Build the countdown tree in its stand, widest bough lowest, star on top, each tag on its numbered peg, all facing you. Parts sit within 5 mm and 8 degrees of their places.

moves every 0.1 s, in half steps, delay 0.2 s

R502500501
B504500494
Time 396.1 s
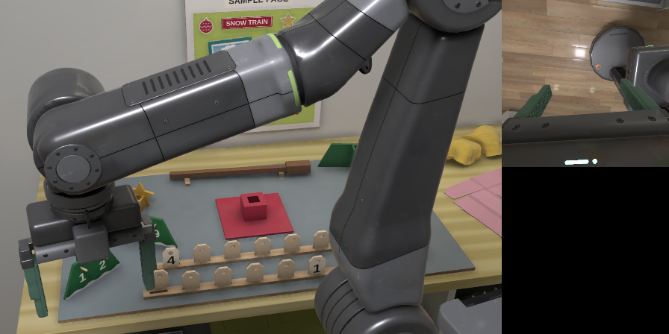C532 R456635386500600500593500538110e541540393

B515499479
B529498461
B538497449
B539497448
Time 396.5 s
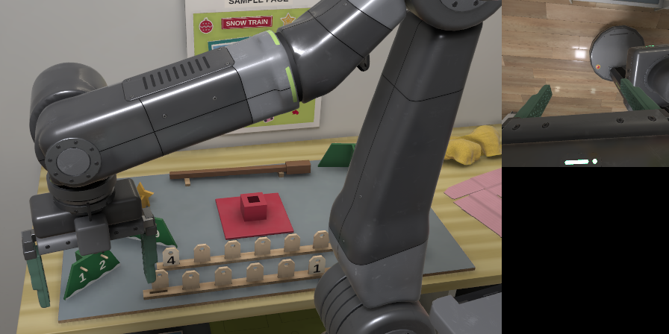C532 R455635393500600501594500534110e540540396

B532497456
B519498473
hold
hold
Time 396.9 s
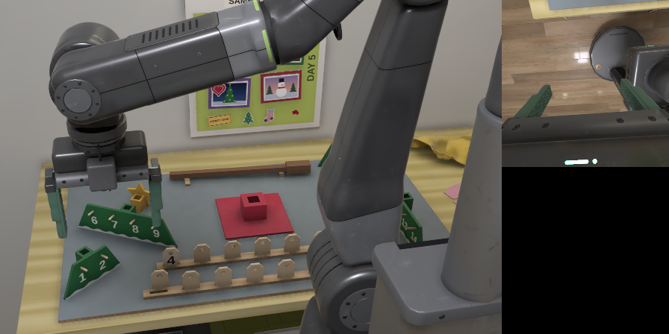C532 R454635419500600500598500521110e538540411

hold
hold
hold
hold
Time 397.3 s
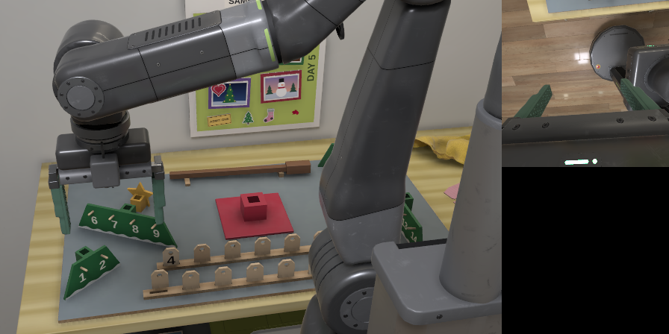C532 R454635421500600500598500520110e539540412

hold
R505506516498496499500
R511514537494490499500
R517526564490482497500
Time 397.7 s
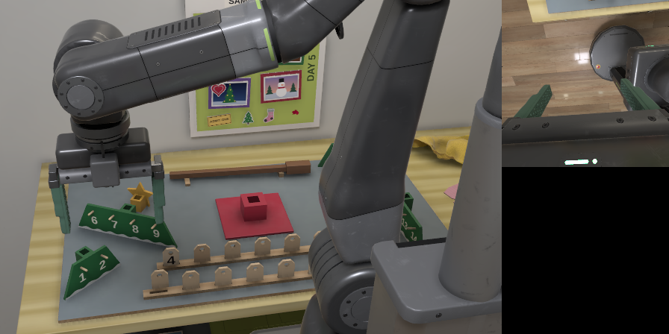C532 R454635422500600500598500520110e539540412

R522534587488476496460
R524538599487474496460
R525538602486474493460
R525538602487472491500
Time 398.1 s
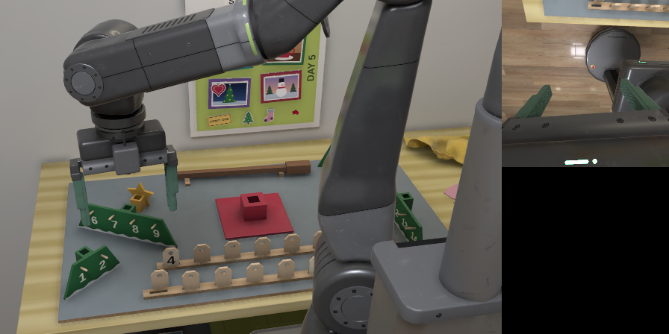C532 R458641436503600492594500534110e535540412

R524538604488472492500
R524538604488472492460
R526538605489472490469
R526538605489472490500
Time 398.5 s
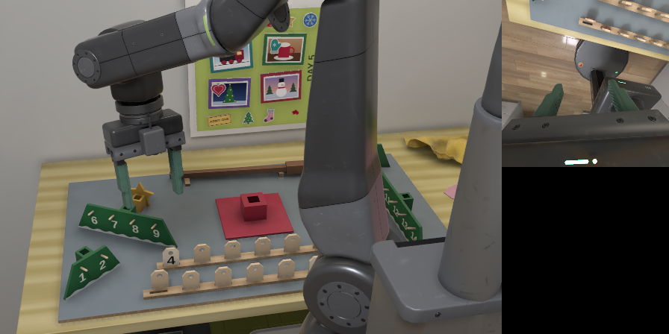C532 R463649458510598483585500552070e521541419

R527536603489472490500
R527538603490472488500
R528538606491472487500
R528538606491472487500
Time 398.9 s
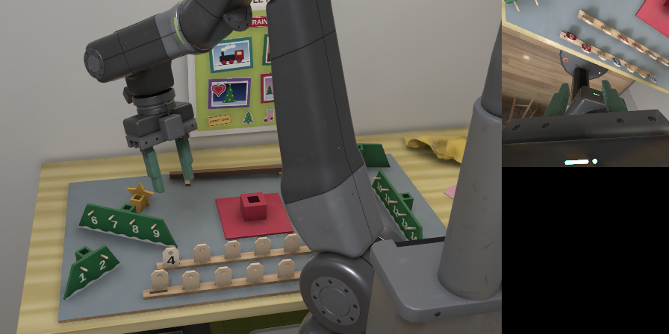C532 R468657480521595477573501568041e506547434

R529538604493472487500
R529538604493472487500
R529538604494470486500
R530538605495470484500
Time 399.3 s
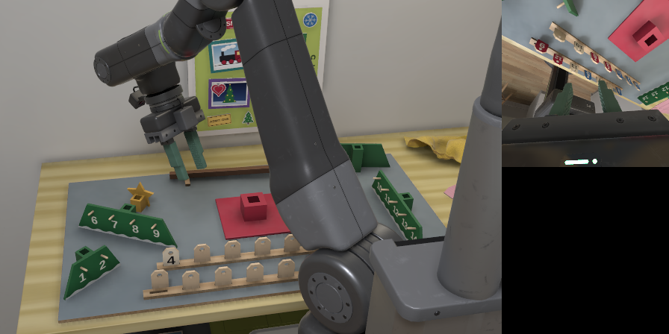C532 R474666503534591476557500582041e495556452

R531538603495472484500
R531540603496472485500
R533540604496472485500
R534540602496472485500
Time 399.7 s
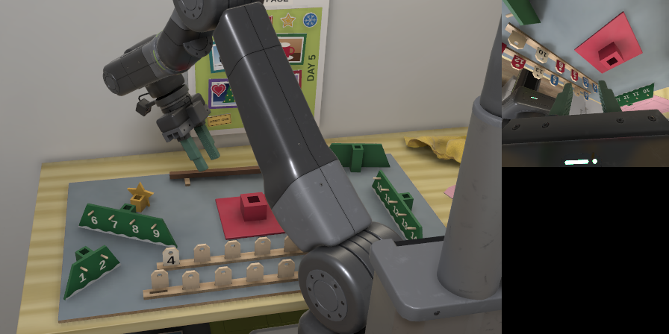C532 R481674525549585479539500592041e488570469

R534542602498470486500
R537544601499470484500
R538546599499472484500
R543548597501472485500
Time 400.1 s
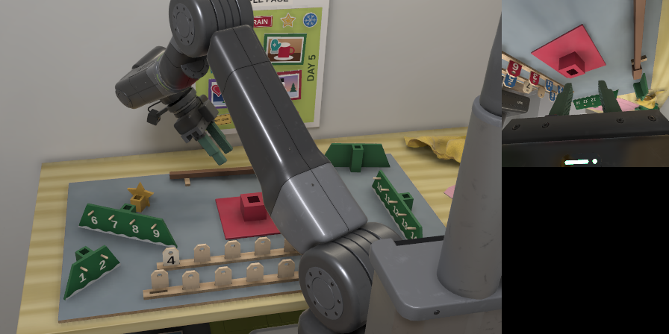C532 R488684547561579488519501598041e484585483

R546550592504470484500
R553554578504472484500
R555554563503474486500
R547544539503482490500
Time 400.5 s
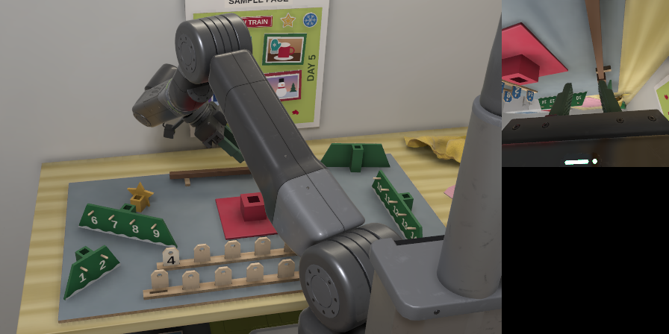C532 R498695568571571501499500600041e484601495

R533530519
R518516504503496499500
R511506501
R504502500
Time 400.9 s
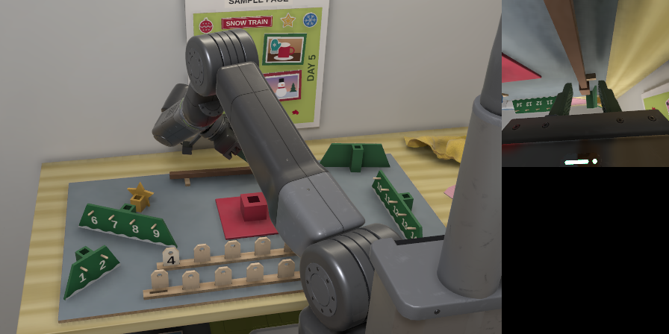C532 R507704575574566508489500599041e487610501

hold
hold
hold
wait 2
R502496496
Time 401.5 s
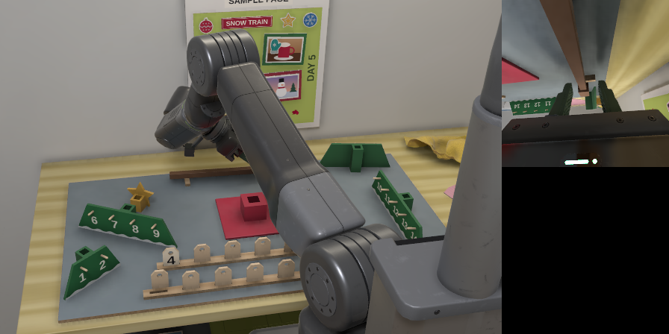C532 R508704575574566509488500599041e488610501

hold
hold
hold
R502498492
R504498488500502500500
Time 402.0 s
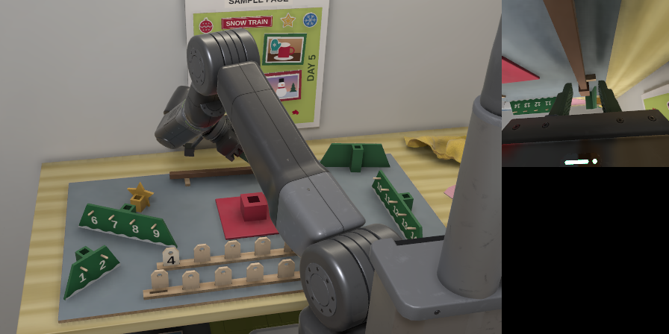C532 R508704575574566509488500599041e488609501

R513506493
R521516497
R521516499
R513510500
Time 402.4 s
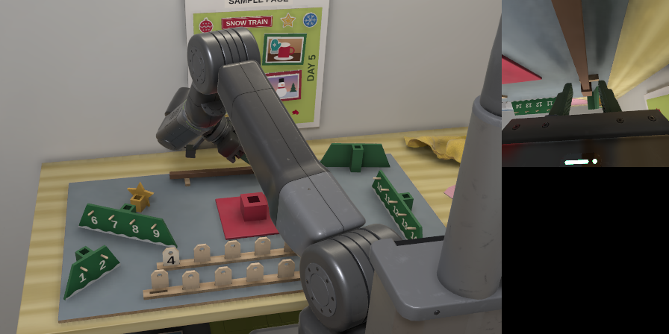C532 R509705574574566508489500599041e488609501

R507504499
hold
hold
R501498498500500500460
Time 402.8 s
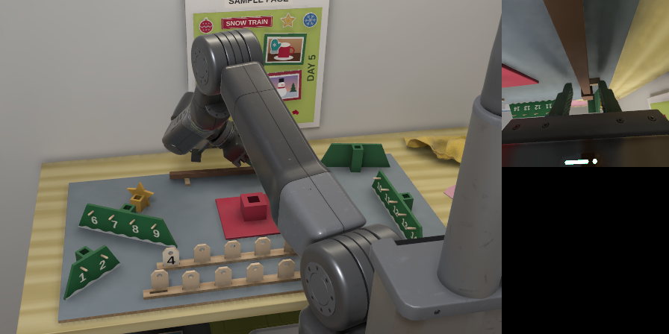C532 R512707574574566508489500599041e489610502

hold
R503500499
hold
hold
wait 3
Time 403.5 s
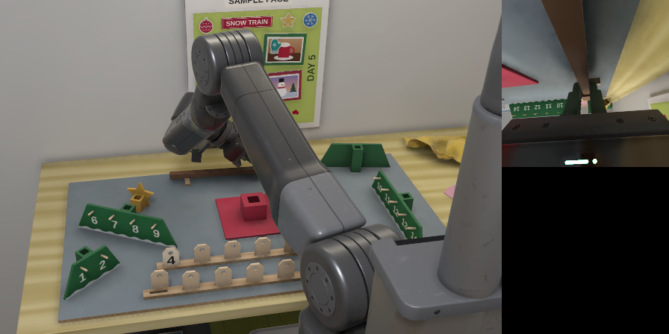C532 R512708574574566508489500599012e490610502

R501480498
R501460498499500502500
R500444496499500506500
R500442491497500514500
R497446479496498531500
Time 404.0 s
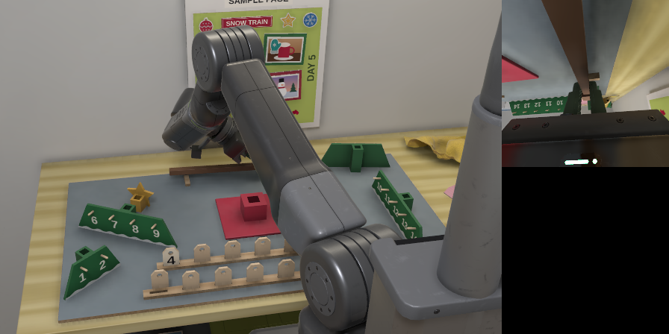C532 R512704574574567508489500599012e490607501

R492450462494498553500
R488448443491496572500
R486444430488496581500
R485444423488496583500
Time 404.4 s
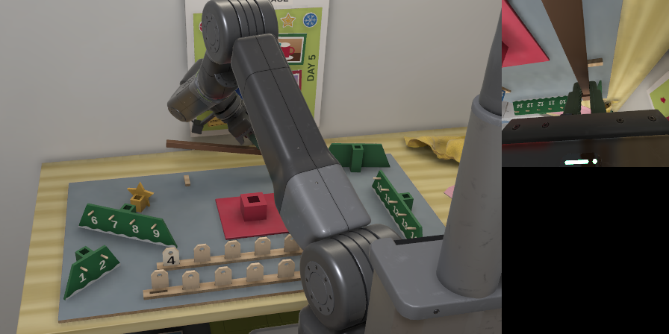C532 R511694571562578507488500599012e496590494

R483444422486496582500
R483446422484496581500
R483446422485496580500
R484450420484496577500
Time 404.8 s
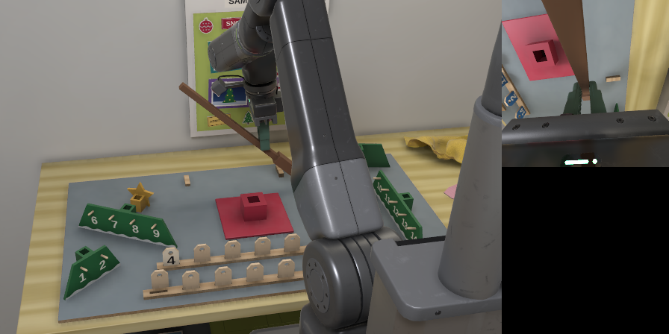C532 R507681554501600500485500599012e514567480

R485456423484496572500
R488478443488496556500
R493500465493498537500
R496520480496498518500
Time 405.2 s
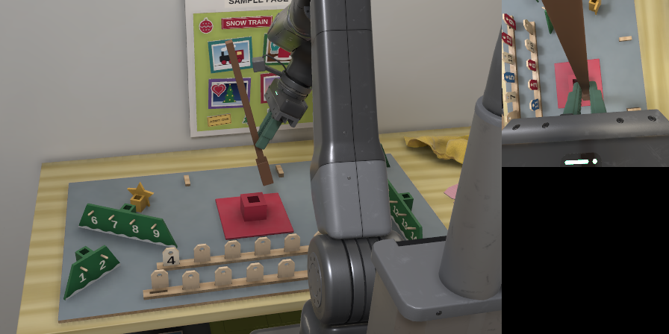C532 R504671538448585490482501598012e529559473

R498526490
R500522496
R501512498500500500500
hold
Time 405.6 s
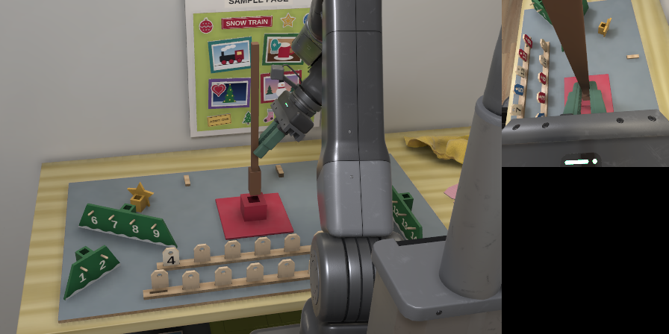C532 R502674533434574486480501598012e532562477

hold
hold
R500502496501500503500
R501508494
R501510494
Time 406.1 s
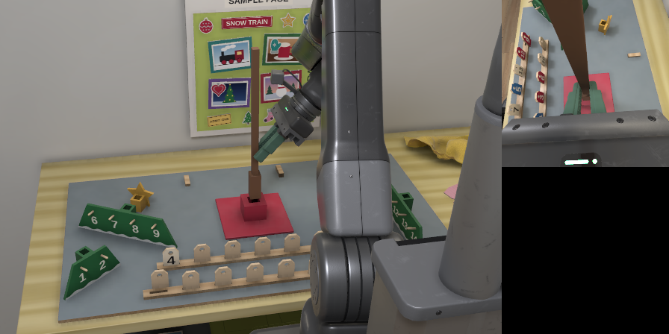C532 R503675533434574486481501598012e532562478

R499512497
R499520497
R501532498
R501536498
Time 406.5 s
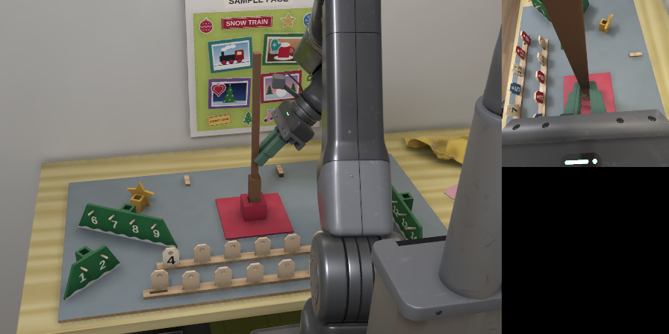C532 R502677533433573487481500598012e533563479

R501534498498500499500
R501522498
R501512498
R501504498
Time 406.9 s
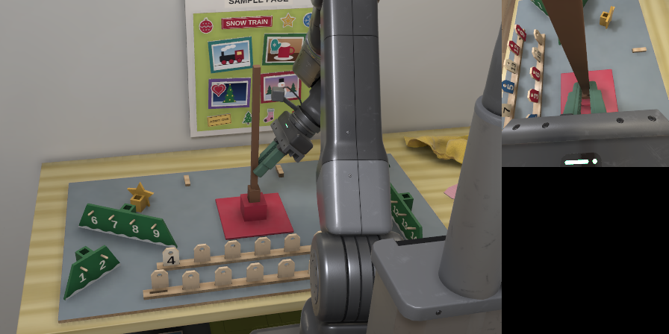C532 R502685533433573486480500598012e533567484

hold
hold
R501498498500500500524
hold
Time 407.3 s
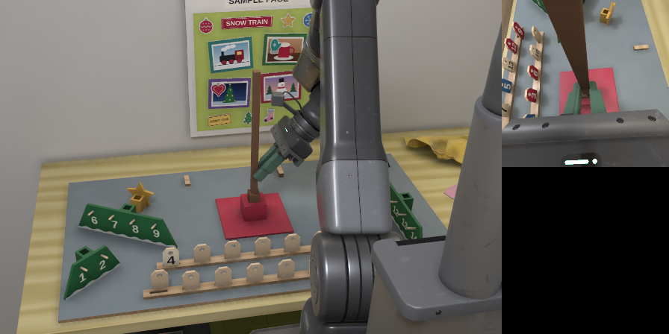C532 R502687533433573486481501598012e533568485

hold
hold
R499500497
hold
hold
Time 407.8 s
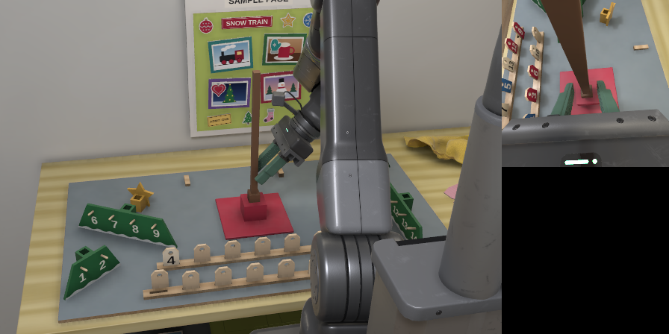C532 R503687533433573486481501598036e533568485

hold
hold
hold
R499498497
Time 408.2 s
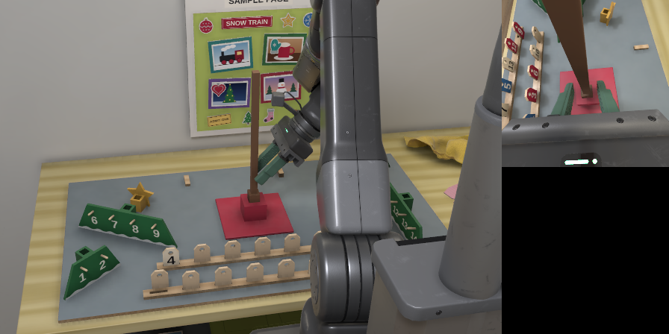C532 R503687533433573486481501598036e533568485

hold
hold
hold
hold
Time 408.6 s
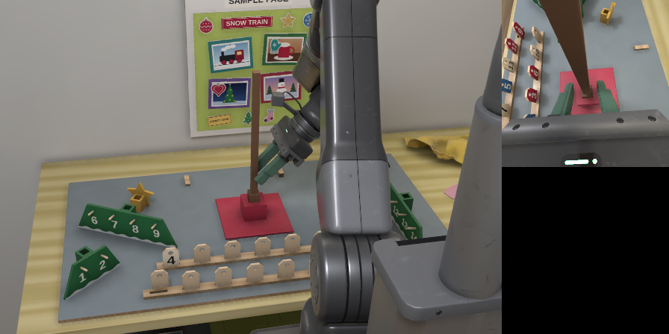C532 R502687533433573486481501598036e533568485

R511486501
R525472504501502498500
R541456507502504496500
R551450510501506494500
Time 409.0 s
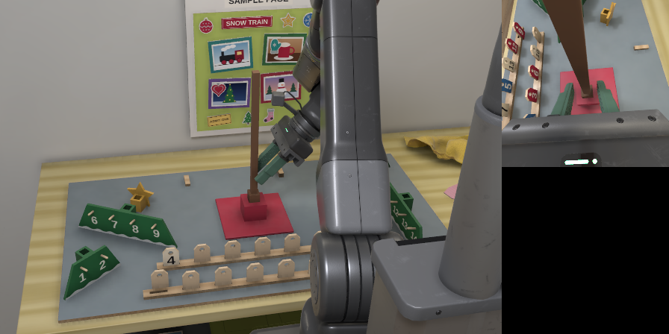C532 R503686533433573486480501598036e533568484

R555462516501518485500
R558480522502534474490
R576494531500550460500
R593502538496560451500
